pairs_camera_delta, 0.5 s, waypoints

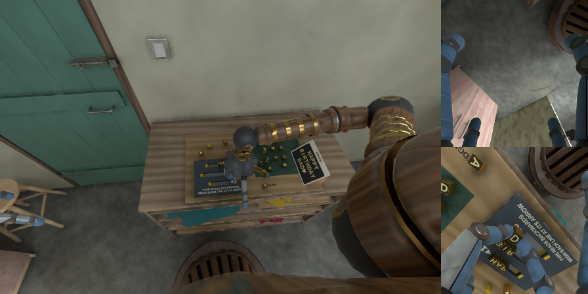R 81 135 824, 0 57 82, -99 12 -8, 14, tips 0 -16 179, 130 0 170, 0 17 180, -130 0 169. L -625 237 501, 0 57 82, 96 -23 16, 195, tips 0 110 179, 110 0 179, 0 -110 179, -110 0 179. Base. Head -16 55. Camera 847, 0 -57 -82

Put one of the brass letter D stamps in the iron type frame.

R: position x=-52 y=+14 z=+21 rotation rx=+0.3 ry=+1.4 rz=+2.1 grip=-13 thumb thumb_x=+0 thumb_y=+5 thumb_z=-3 index index_x=+0 index_y=+0 index_z=+0 middle middle_x=+0 middle_y=-7 middle_z=-4 ring ring_x=+0 ring_y=+0 ring_z=+0 | L: position x=-1 y=+0 z=+0 rotation rx=+0.1 ry=+0.0 rz=+0.0 | base forward=+0 left=+0 turn_left=+0.0 | head pan=+0.1 tilt=+0.0
